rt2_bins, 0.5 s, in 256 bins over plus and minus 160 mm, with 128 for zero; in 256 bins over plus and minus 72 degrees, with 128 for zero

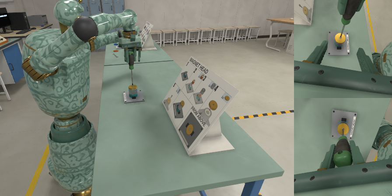R 474 24 236, 0 0 -100, -77 -64 0, 32. L 455 122 208, 10 -73 -68, -99 -14 1, 72. Base. Camera 739 -954 540, -16 86 -48, 99 17 -2

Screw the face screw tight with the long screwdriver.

0 128 128 122 128 128 179 255 128 128 128 128 128 128 89 128 128 128
